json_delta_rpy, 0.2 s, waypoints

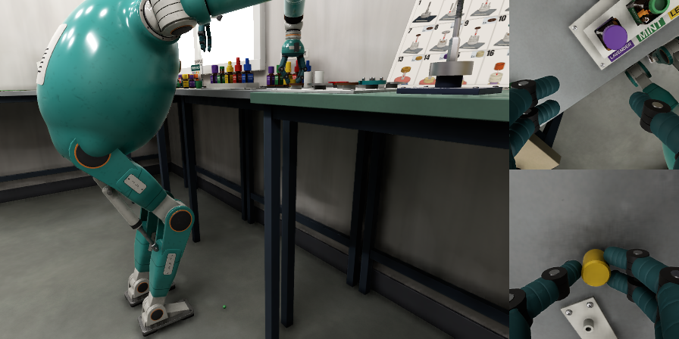R 584 -171 893, 0 0 -100, 93 -37 0, 19, tips 0 -19 145, 12 16 147, -12 18 146. L 380 170 1037, 0 0 -100, -64 -77 0, 60, tips 0 40 146, 12 -37 147, -12 -38 147. Base. Camera -270 -1100 883, 56 78 -28, 81 -58 -2

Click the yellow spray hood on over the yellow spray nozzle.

{"right": {"position": {"x": -16.1, "y": 15.1, "z": 17.6}, "rotation": {"roll": 0.0, "pitch": 0.0, "yaw": 0.2}, "grip": 0.00, "thumb": {"thumb_x": 0.0, "thumb_y": 25.6, "thumb_z": -13.0}, "index": {"index_x": 0.0, "index_y": -18.8, "index_z": -8.6}, "middle": {"middle_x": 0.0, "middle_y": -19.8, "middle_z": -8.0}}, "left": {"position": {"x": 0.1, "y": 0.0, "z": -0.1}, "thumb": {"thumb_x": 0.0, "thumb_y": -0.1, "thumb_z": 0.3}, "index": {"index_x": 0.0, "index_y": -0.4, "index_z": 0.0}, "middle": {"middle_x": 0.0, "middle_y": -0.4, "middle_z": 0.0}}}
